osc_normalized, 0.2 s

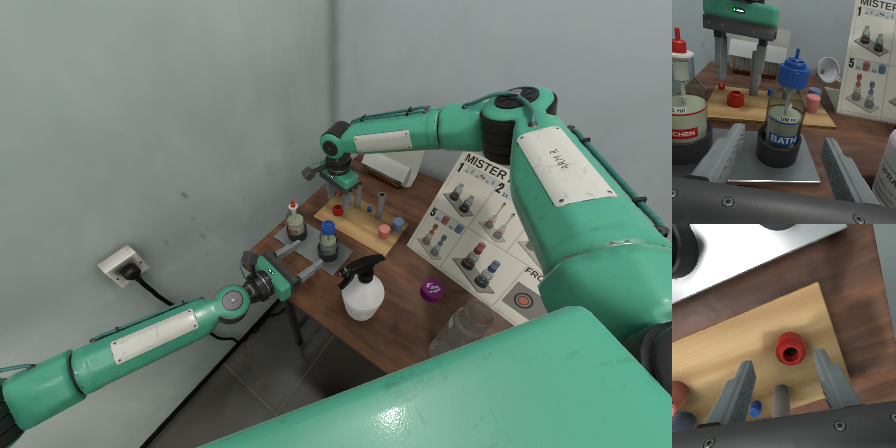R 699 -221 71, 0 -1 -100, 92 40 0, 56. L 532 -82 81, 44 -89 -13, -89 -45 0, 73. Base. Head -18 49. Camera 129 -25 669, 62 -20 -76, -31 -95 0

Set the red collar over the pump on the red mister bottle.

[0.020, 0.001, -0.081, 0.000, 0.000, 0.000, -0.01, 0.000, 0.000, 0.000, 0.000, 0.000, 0.000, -0.32, 0.000, 0.000, 0.000, 0.000, 0.000]
